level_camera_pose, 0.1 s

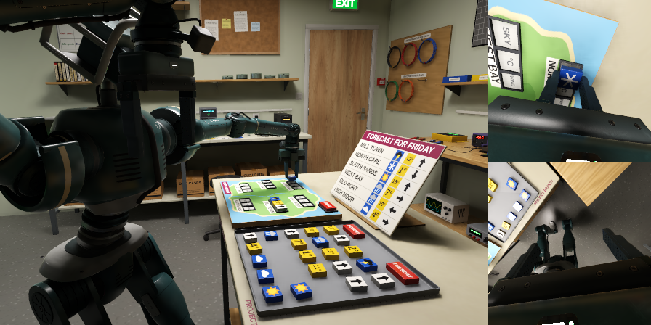R -117 67 455, 0 100 0, -40 0 -92, 110. L 211 375 1393, 1 100 -1, 99 0 15, 35. Base. Camera 433, 0 22 98, 100 2 0
R471517364500600500460500408110 L553594598501600499599500515035 B500500500

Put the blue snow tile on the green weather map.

L553595598501600499599500515027
